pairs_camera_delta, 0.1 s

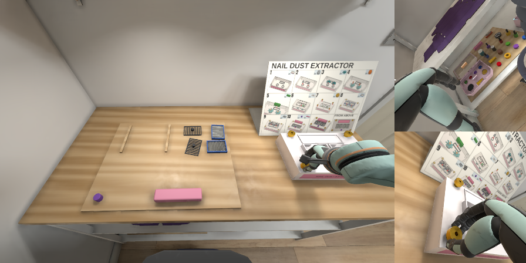R 351 108 476, -2 66 75, 49 -65 58, 16, tips 12 25 104, 21 55 106, 5 53 106. L -331 634 564, 0 66 75, 0 75 -66, 81, tips 13 10 103, 18 -89 104, 3 -89 105. Base. Head 0 38. Camera 1311, 0 -66 -75

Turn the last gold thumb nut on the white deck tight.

R: position x=+0 y=+0 z=+1 rotation rx=-0.6 ry=+17.2 rz=+18.5 grip=-15 thumb thumb_x=+3 thumb_y=+14 thumb_z=-4 index index_x=-2 index_y=-8 index_z=-2 middle middle_x=+0 middle_y=-7 middle_z=-3 | L: position x=+0 y=+0 z=+0 | base forward=+0 left=+0 turn_left=+0.0
